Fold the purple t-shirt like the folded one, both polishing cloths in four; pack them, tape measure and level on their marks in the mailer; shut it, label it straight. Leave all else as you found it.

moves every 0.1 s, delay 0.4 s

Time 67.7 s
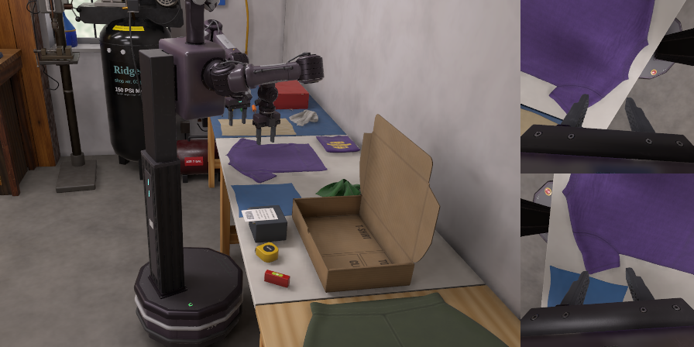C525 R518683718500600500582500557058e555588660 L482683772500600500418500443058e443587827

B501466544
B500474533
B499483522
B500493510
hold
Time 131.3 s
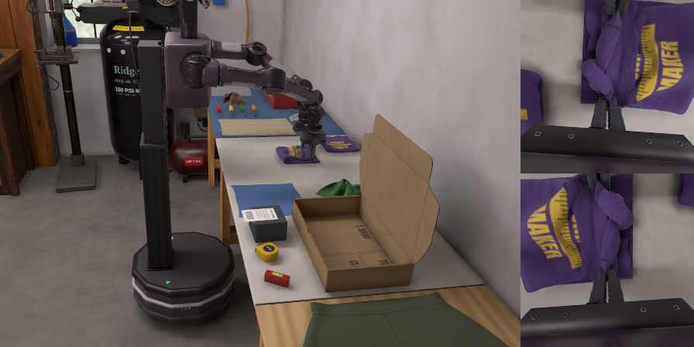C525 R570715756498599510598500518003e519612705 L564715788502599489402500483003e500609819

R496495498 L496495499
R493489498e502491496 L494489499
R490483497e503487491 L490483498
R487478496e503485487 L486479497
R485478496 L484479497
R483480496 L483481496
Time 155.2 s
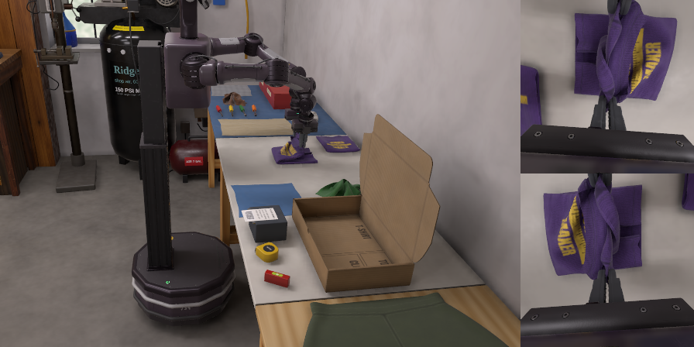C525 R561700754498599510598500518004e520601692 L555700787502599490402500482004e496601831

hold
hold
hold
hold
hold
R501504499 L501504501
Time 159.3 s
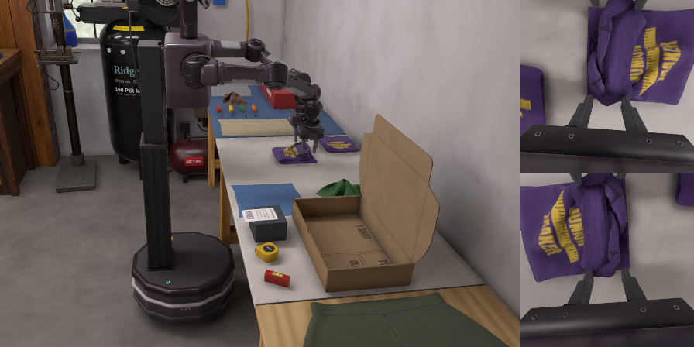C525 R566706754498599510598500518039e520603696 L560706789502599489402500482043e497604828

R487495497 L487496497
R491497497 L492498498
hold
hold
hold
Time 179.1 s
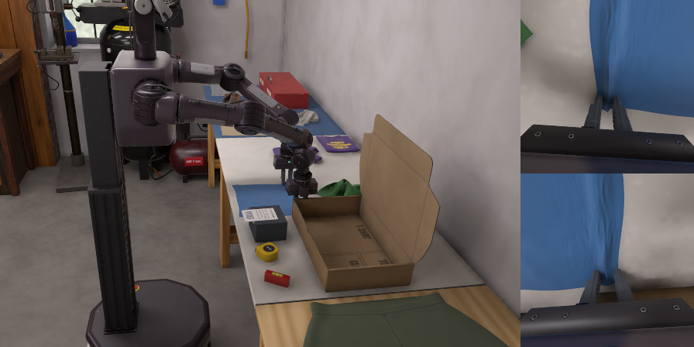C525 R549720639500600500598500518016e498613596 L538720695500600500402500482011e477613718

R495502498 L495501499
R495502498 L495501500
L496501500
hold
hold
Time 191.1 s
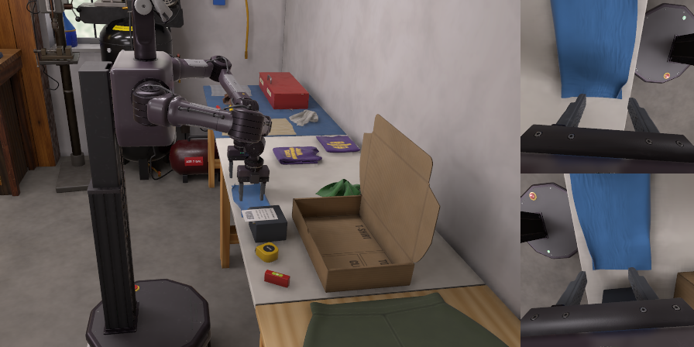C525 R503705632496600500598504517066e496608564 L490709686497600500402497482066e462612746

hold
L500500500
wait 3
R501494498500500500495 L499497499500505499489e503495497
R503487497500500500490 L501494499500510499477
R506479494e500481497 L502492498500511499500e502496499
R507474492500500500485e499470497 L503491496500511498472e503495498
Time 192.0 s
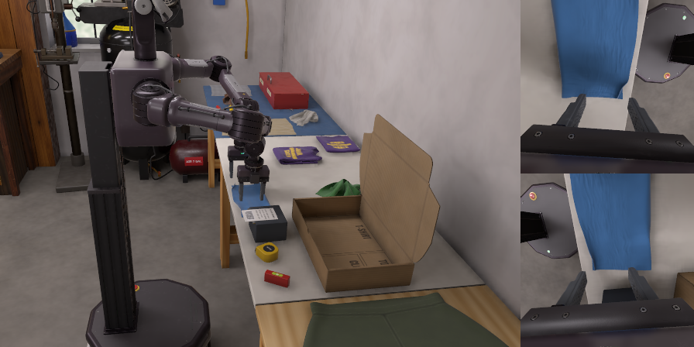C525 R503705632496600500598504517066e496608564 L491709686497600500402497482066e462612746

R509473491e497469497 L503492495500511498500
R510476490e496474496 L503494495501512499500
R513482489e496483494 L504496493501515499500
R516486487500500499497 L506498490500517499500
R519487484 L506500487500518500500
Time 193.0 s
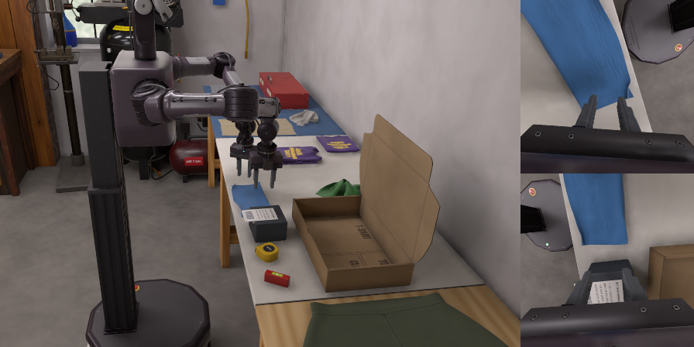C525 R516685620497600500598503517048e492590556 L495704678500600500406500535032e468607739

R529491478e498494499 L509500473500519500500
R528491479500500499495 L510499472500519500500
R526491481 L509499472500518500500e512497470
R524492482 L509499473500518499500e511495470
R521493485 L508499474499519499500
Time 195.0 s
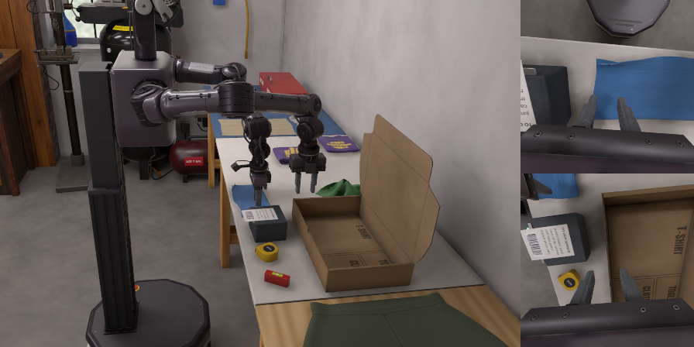C525 R547676595500600500598500518040e489585553 L508710634500600501483499598032e481607693

hold
L499499502
hold
L498499502
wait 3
L498503500
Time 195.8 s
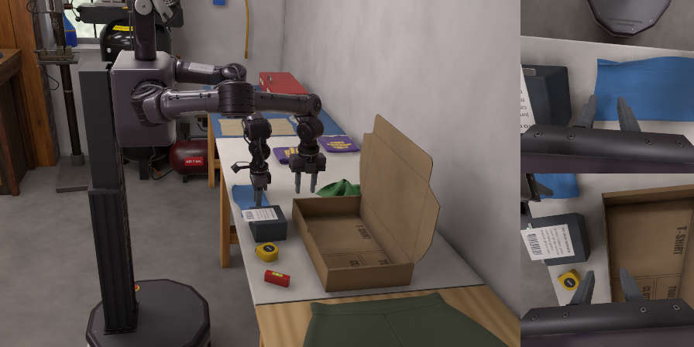C525 R547676595500600500598500518040e489586553 L508710634500600501482499598032e481607694

L497508500
L497513500
L497516500499500500503
L497516500
L497513501
L498508501
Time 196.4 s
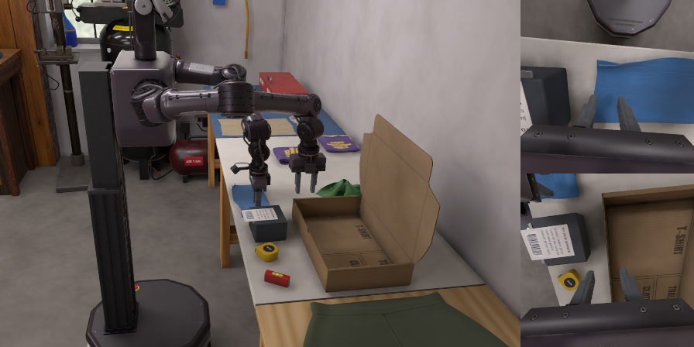C525 R547676595500600500598500518040e489586553 L508713634500600501483499598032e480609693

L498505500
hold
L499501500500500499494
L498501501
R499499500 L498501503500500500490
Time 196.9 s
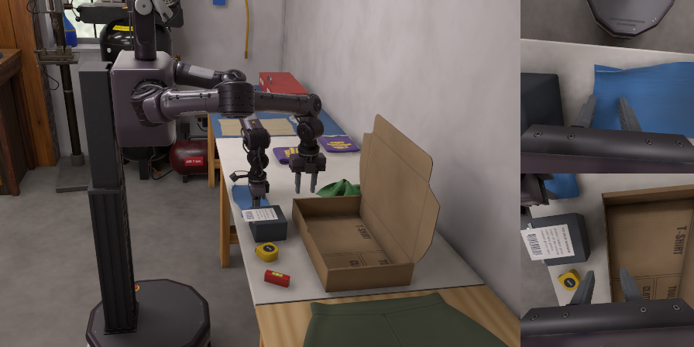C525 R547676595500600500598500518040e489585553 L507720634500600500482500598035e480613692

L498501504500500501490
L498501504501500500490
L498501505501500500492
L498501505500500500490
L498501505500500500490
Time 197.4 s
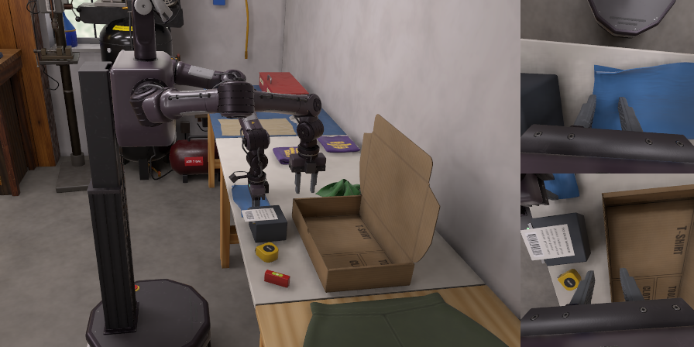C525 R547676595500600500598500518040e489586553 L507720634500600500482500598029e480613693

L498501505
L498501505
L498501505501500500492
L497501505501500500492
L497501505500500500492
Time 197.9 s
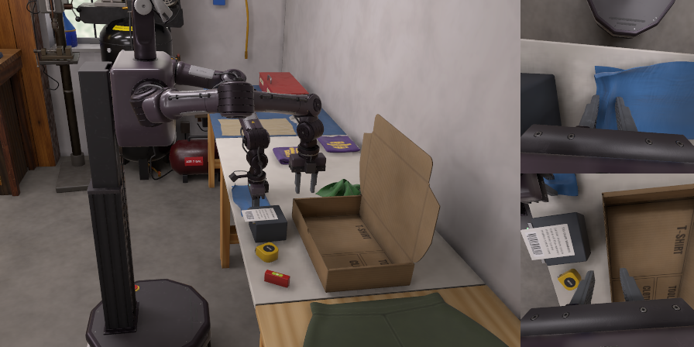C525 R547676595500600500598500518040e489585553 L507720635500600500482500598019e480613694

hold
L499501503501500500495
hold
hold
hold
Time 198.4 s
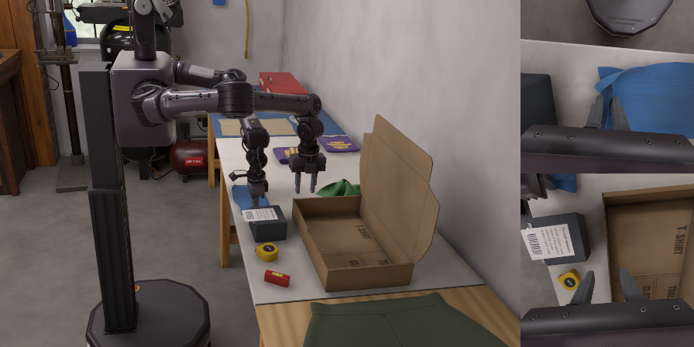C525 R547676595500600500598500518040e489585553 L506720637500600500483500598005e480613696

hold
hold
hold
L498496502498500500500
L498490502497500499500
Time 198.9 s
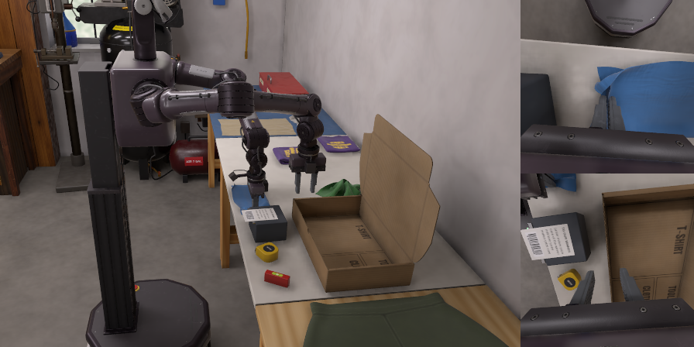C525 R547676595500600500598500518040e489585553 L506720637500600500483500598002e480613695

L498485503496500499500
L498484505495500499500e500488516
L498484506495500499500e499490518
L496484508495500499500e496492524
L496483511494500499500e494492529
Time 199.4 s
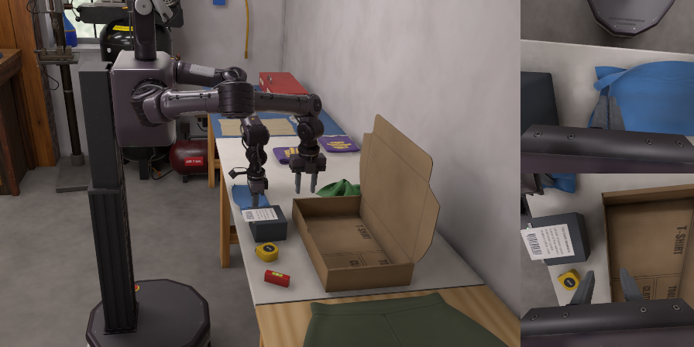C525 R547676595500600500598500518040e489586553 L506716638501600497483504598002e480611700

L496483513493500499500e494492529
L494484516493500499500
L494485519493500498500
L493487522493500498500
L493488521493500499500
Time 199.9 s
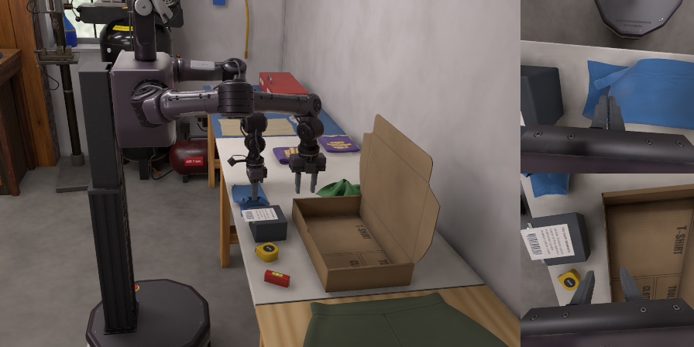C525 R547676595500600500598500518040e489586553 L505708643503599486483515597002e479605714

L495494514
L498498505499500500500
hold
hold
hold
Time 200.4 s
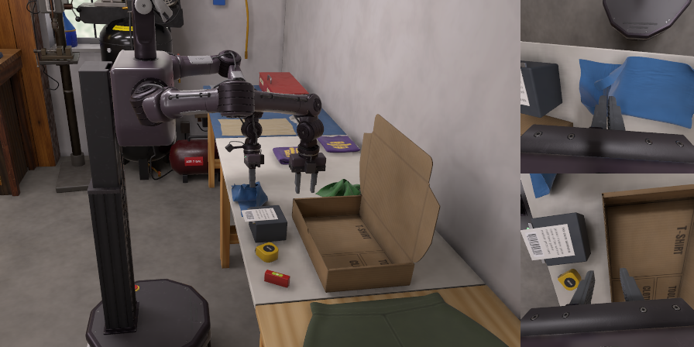C525 R547676596500600500598500518040e489585553 L503701653505596474483526595002e472602732

hold
hold
hold
L495497511496500499500
L492496522493500498500
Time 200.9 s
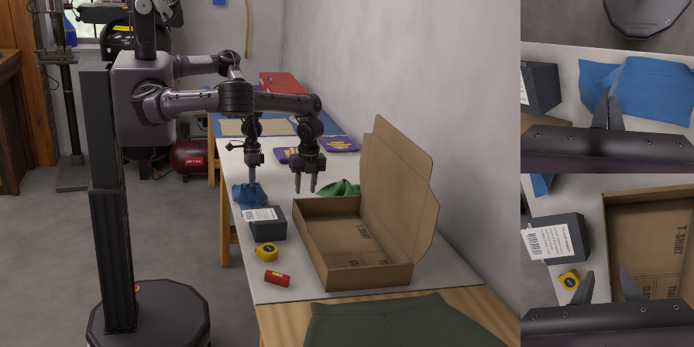C525 R547676595500600500598500518040e489585553 L503701652505597474483526595002e472602732

L491497528492500498500
R498499502500500500500 L492500528492500498500
L492503525492500498500
L493506523493500499500
L494508521493500499500
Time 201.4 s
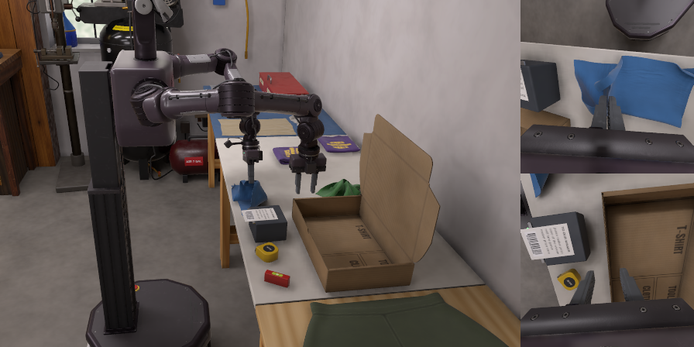C525 R547676595500600500598500518040e489585553 L501700660506594467484534593002e465603743

L494510519493500498500
L494512517493500498500
L495514514493500498500e487508508
L496515511494500498500
L497514508494500499500
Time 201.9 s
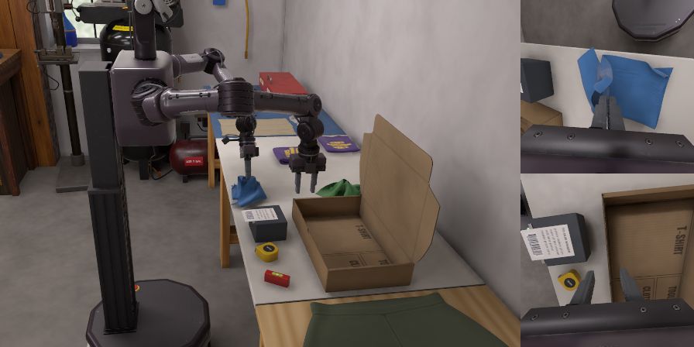C525 R547676595500600500598500518040e489585553 L499704673508588454485547587002e451607757

L498513506495500499500
L498513504495500499500
L498512502496500499500
L499510501497500499500
L499505501498500499500
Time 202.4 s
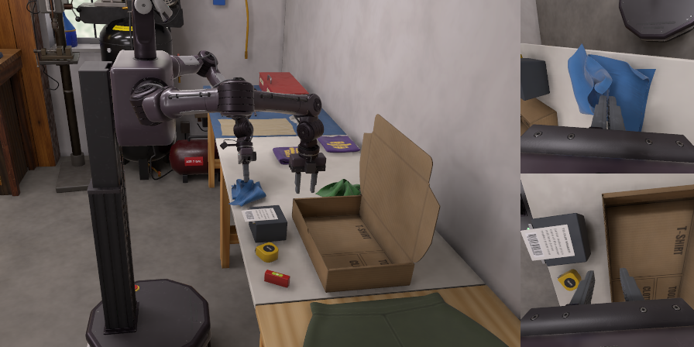C525 R547676596500600500598500518040e489585553 L497712679510582444486557581002e445611761

hold
hold
hold
hold
hold
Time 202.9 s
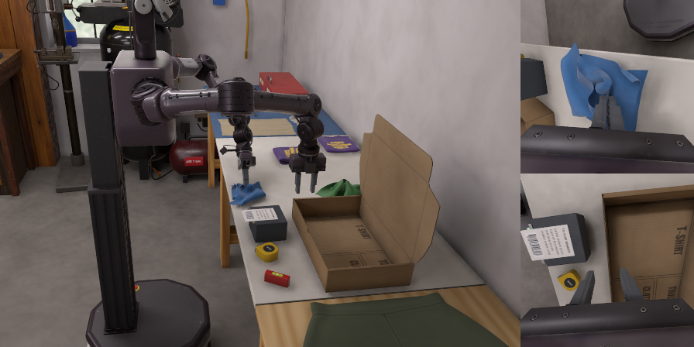C525 R547676596500600500598500518040e489585553 L497717680511579440487561578002e444614761

L500499498
hold
hold
L499500499
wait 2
L499498500500500500510
L499497501500500500520
L499496502
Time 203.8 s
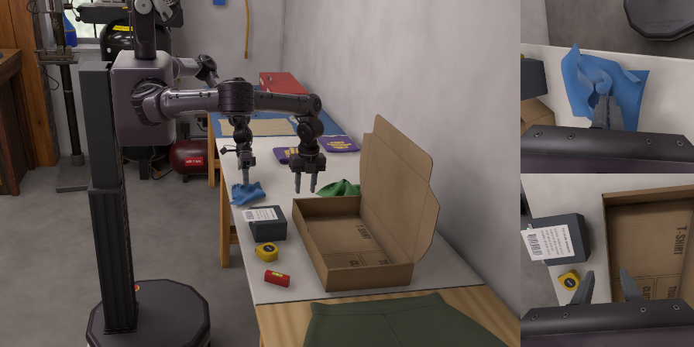C525 R547676596500600500598500518040e489585553 L497717679511579440487561578002e444614761

L498496502500500500532
L498495502
L498494503
L498492506
L498491507
L498489507
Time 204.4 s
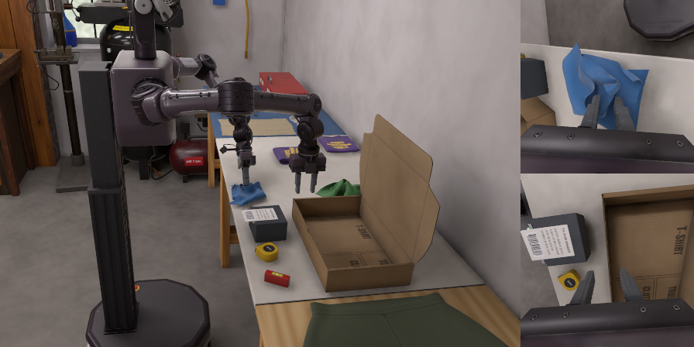C525 R547676596500600500598500518040e489585553 L497715680511579440486561578034e443613762

L497488506501500500506
L499489503507500502500
L501489498513500503513
L503488493516500504500e529483486
L503488490517500504519e534484482
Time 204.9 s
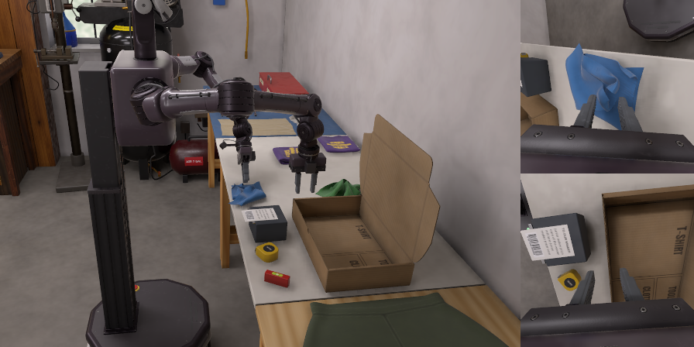C525 R547676596500600500598500518040e489585553 L496710683511579440486561578034e440611764

L504489490517500504500e535485477
L504490490517500504506
R498499500 L503492493517500503500
L501494496515500503500
L500497499509500502500
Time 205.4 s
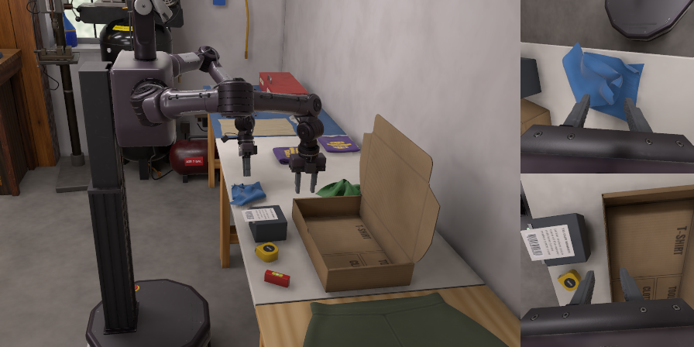C525 R547676595500600500598500518040e489586553 L498704681507592463484538591054e453603756

L499499500
L498499501501500500500
L499499501
hold
R498500500500501500500 L499500500499500500494
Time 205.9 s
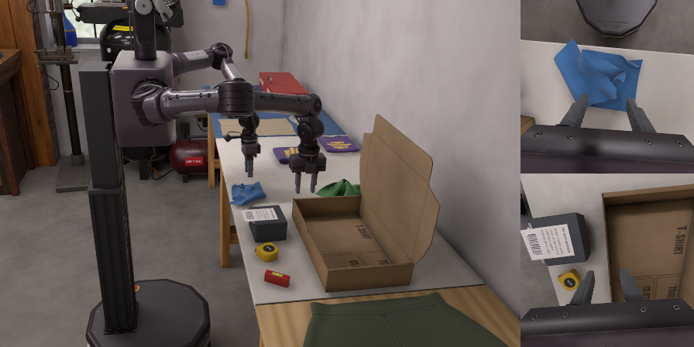C525 R547676595500600500598500518040e489586553 L499702678503599486483514597060e464598745

R494501503500503500500 L497500501
R489502508500506500500 L495500504498500499488
R481505515500507500500 L493501507498500499500
R473508520500508500497 L491502509498500500486
R467511525500508500500 L490503509498500500500
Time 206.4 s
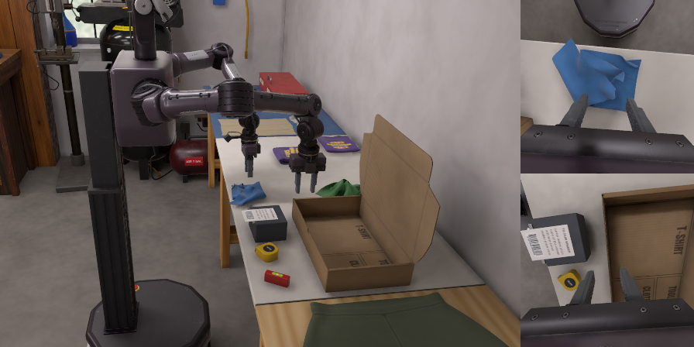C525 R547676596500600500599500516040e489586552 L499702678503599486482514597060e464598745

R463513529500507500500 L489504508497500499494
R461514532500507500500e506506510 L491504506
R459516533500508500495e507506513 L492504504498500500500
R459516533500508500500 L493505500
R460517533500507500500 L494507498
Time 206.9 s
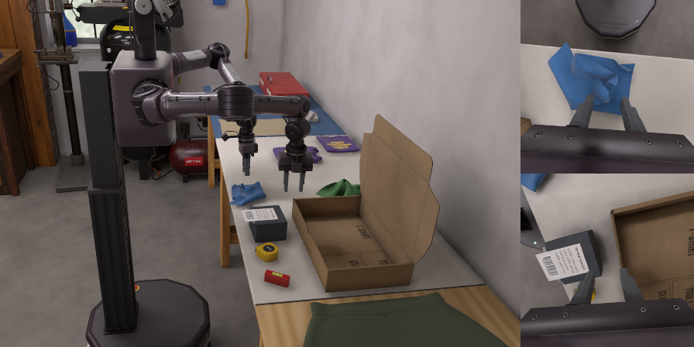C525 R534681607500600500600500503040e490589552 L495703682503598482483518597037e458599751

R464516531501507500500 L495508496
R467516529501508500500 L496509495
R470517528502510500500 L497507495
R472519528504511500500e506515520 L498505496
R473521529505511499500e505517520
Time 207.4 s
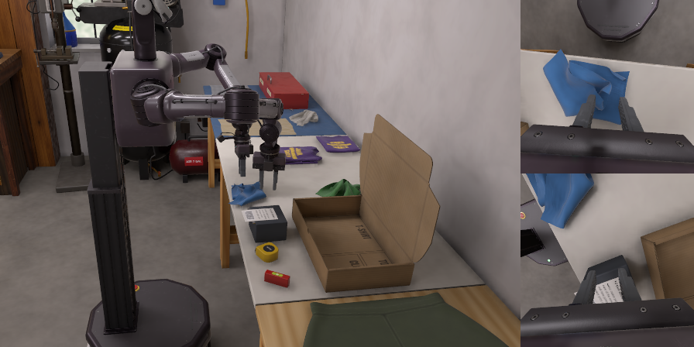C525 R513690626501600500599499488035e495594561 L492706683503598480483520596037e456602753

R474522529505511499500e505519523
R476521528505511499500
R479519524504511498500 L499499500
R485514518504511498500
R490509512505510499500
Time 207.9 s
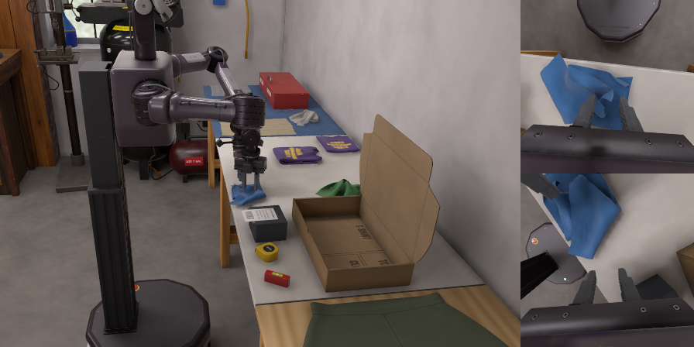C525 R499701643502600505595499469035e498603573 L491709682503598480483520596037e458604752

R495504505503506499500
R498501499501502500500
hold
R499499499
R499500499 L499500499
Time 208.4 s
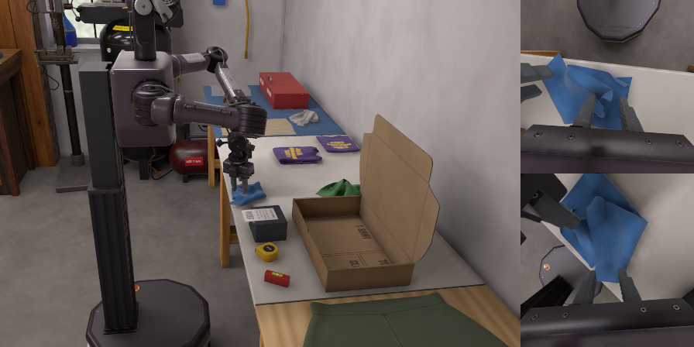C525 R491709654507599512587500451035e499611579 L491709682503598480483520596037e458604752

R499504498 L499503499
R499509496 L500507498e505500496
R498514495e500504499 L500511497e506504495
R498518493e499509497 L501513496500500499497e504508494
R498517494 L500513497
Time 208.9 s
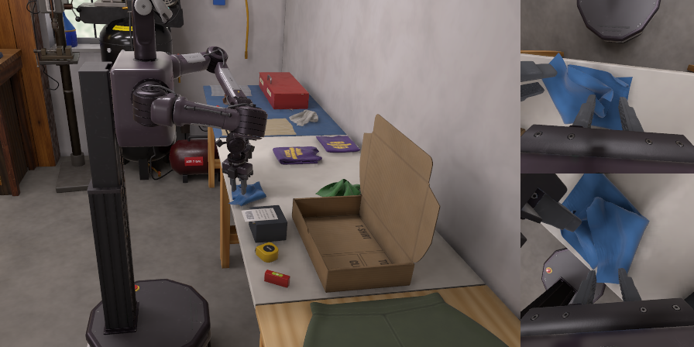C525 R491710654507599512587500450035e499612579 L491710682503598480483520596037e458604752

R499515495 L500511498
R499510498 L499509499
R499505499 L499505500500500500500
L499502499
R499502499500500500494 L500500499500500500495
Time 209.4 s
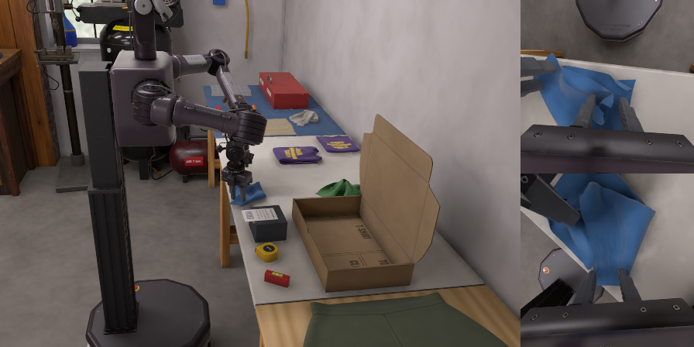C525 R490718651507599512587500450035e498616578 L491716680504598480483521596037e460607749

hold
R500502499500500500490 L499499500500500500494
R501502498500500500490
R501502498500500501490 L499499499500500500494
R500502498501500501490 L500499499
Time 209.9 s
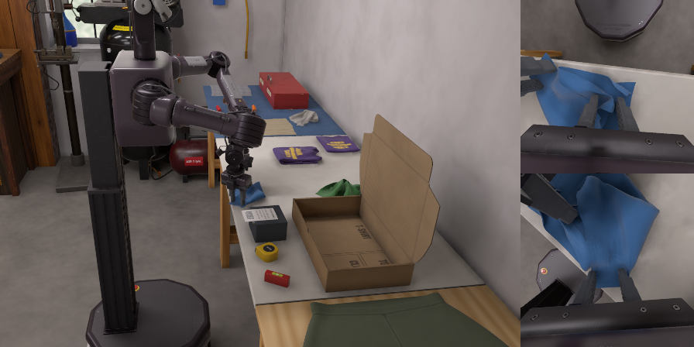C525 R490720651507599512587500450034e498617578 L491718680504598480483520596029e460608749

R500502498501500500490 L500500499500500500495
R499503498500500500496
R500503498500500501493 L499499500500500500496
L499499500
R500503498 L499500500500500500495
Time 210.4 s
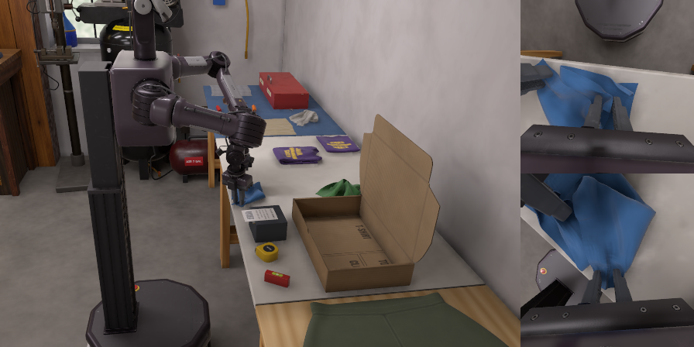C525 R491720651508599512587500450015e498617577 L492718680504598480483521596012e460608749

R501503498
hold
R501503498
hold
hold
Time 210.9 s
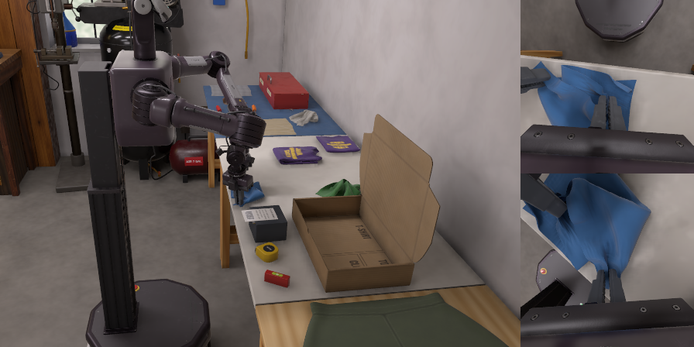C525 R491720650507599513587500451006e498617577 L491718681504598480483521596003e460608749

hold
R500499498499498500500 L499497500501505499500
R501495497499495500500 L499493500502510499500
R501488498499493500495 L499487501503511499500
R500481498499493501500 L499482502503511498500
R500476498499493501500e502481500 L499477502502511498500
R501474498498493500500e502481501 L499475503502511499500
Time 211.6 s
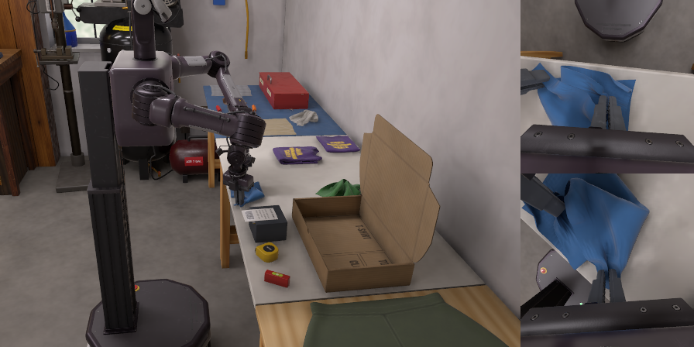C525 R492719650506599512588500453005e498616576 L491717681504598480488520597003e460607749

R502473498498493500500e501482500 L500473504503511499500
R502472498499493501500 L499473504503511498500
R502473498499493501500 L499474504502511498500
R501475497498494501500 L499476503502512499500
R501476497498494500500 L499477503502513499500e498482498
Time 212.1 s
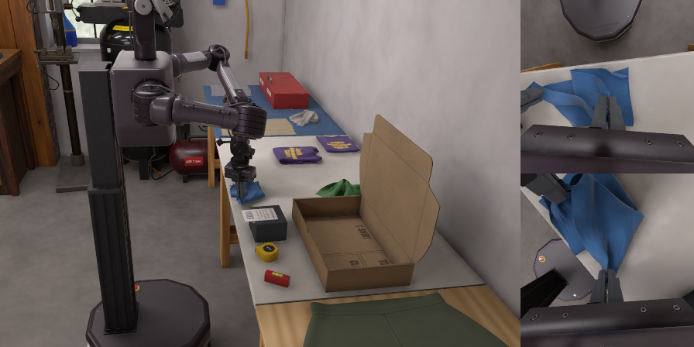C525 R493709649504599510593500464002e499609576 L492708682503599483507516598003e460600749

R502478497498493500500 L498479503502515499500
R502478497498493500500 L498479503502516499500
R502478497498493500500e498479502 L498479504503516499500
R502478497498493500500e496472505 L498479504503516499500
R502478496497493500500e496475504 L498480504502515499500
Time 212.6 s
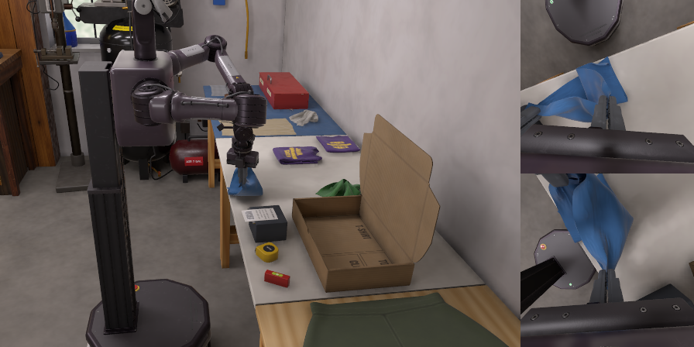C525 R494694648502600508597500477002e498598574 L492693685502599487533511594003e457588750

R502478495497493500500e495477503 L498480504502515499500
R502478496498493500500e494476502 L498479504502516499500
R502479496498494500500e494480501 L498480503502516499500
R501480496498494500500e495485500 L498480503503516499500
R501479496499494500500e495487498 L498479503503516499500
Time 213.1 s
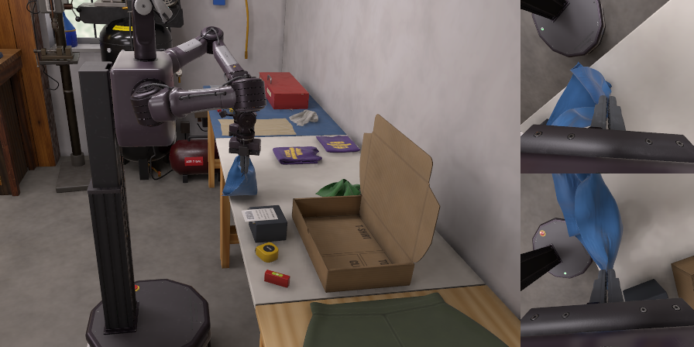C525 R496682646500600503600500490002e496585575 L491681687501600491559507580003e453581751

R501478496499494500500e493482497 L497478503502516500500
R501477496500494500500e490478497 L496477503502517500500
R500476496500494500500e490480496 L496476503503517500500
R500477496500494500500 L496477503503517500500
R500481496500494500500 L497481502502517500500
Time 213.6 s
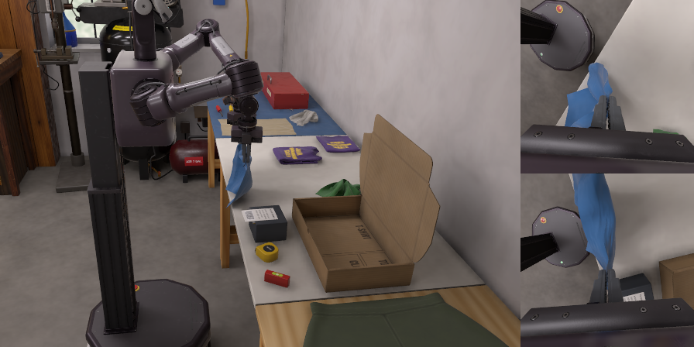C525 R497670644500600500600500502002e493574574 L490670690501600494581502558003e450574750

R500486497500494500500e494491498 L498486501502517500500
R500491498500495500500e494490500 L498491501503515500500
R500495499 L499495500502509500500
R499498499500499500500 L499498500
hold
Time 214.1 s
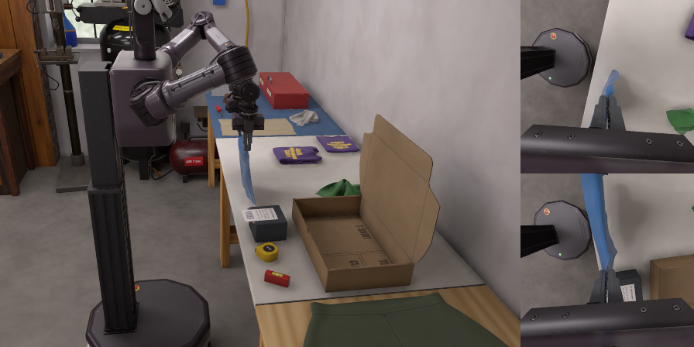C525 R497658643500600500599500514002e488566572 L489658691500600498596500529003e446567749

L499500500500500500500
hold
hold
L499499499
R499500498
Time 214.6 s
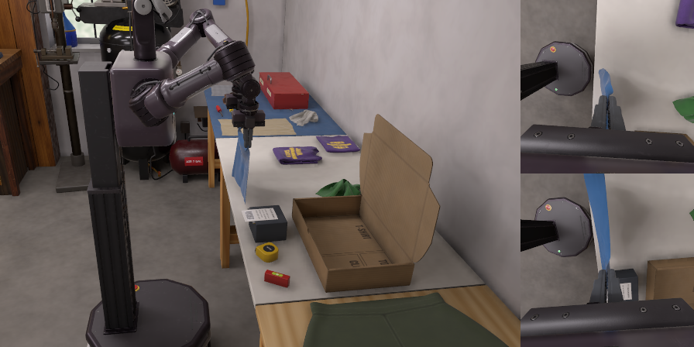C525 R498657642500600500598500518002e487565572 L489657692500600500598500518003e446566748

hold
hold
hold
hold
hold
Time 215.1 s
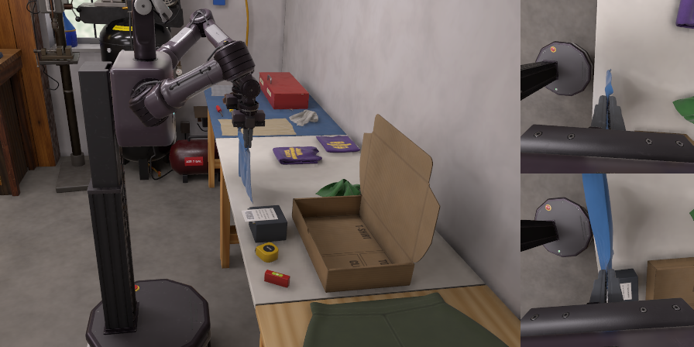C525 R498657642500600500598500518002e487565571 L489657692500600500598500518003e446566748

hold
hold
hold
hold
hold
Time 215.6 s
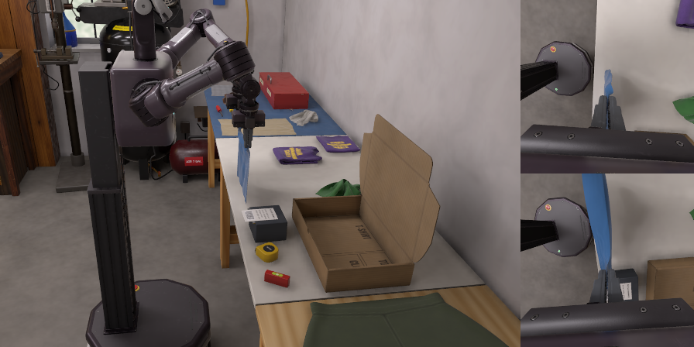C525 R498657642500600500598500518002e487565571 L489657692500600500598500518003e446566748

hold
hold
hold
hold
hold
